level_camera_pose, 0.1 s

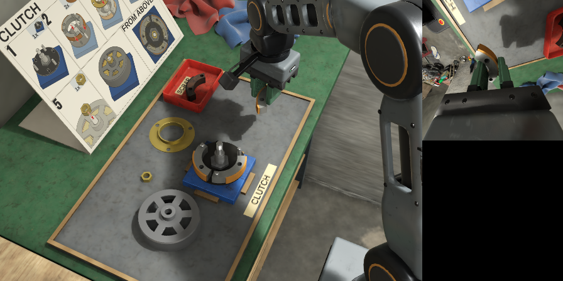R 93 684 671, 0 100 1, -79 -1 62, 22. Base. Camera 822, -1 78 63, 100 2 0
R523671418500600501421499562022 B500500500

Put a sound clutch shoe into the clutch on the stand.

R518667413500600501450499587000
